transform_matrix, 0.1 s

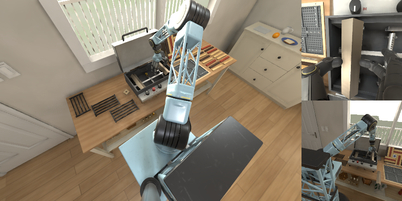R 643 -461 170, -17 -19 -97, 6 98 -20, 45, tips 0 -37 160, 30 95 176, 0 31 162, -30 95 176. Base. Camera -5 161 955, 42 -32 -85, -60 -80 0
matrix: -0.984 0.058 -0.169 0.643 0.090 0.978 -0.188 -0.461 0.154 -0.201 -0.967 0.170; gripper: 0.045; thumb: 0.000 -0.037 0.160; index: 0.030 0.095 0.176; middle: 0.000 0.031 0.162; ring: -0.030 0.095 0.176
base: 0.000 0.000 0.000

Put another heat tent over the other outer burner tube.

matrix: -0.984 0.059 -0.169 0.643 0.091 0.978 -0.188 -0.460 0.154 -0.201 -0.967 0.167; gripper: 0.031; thumb: 0.000 -0.014 0.149; middle: 0.000 -0.002 0.143
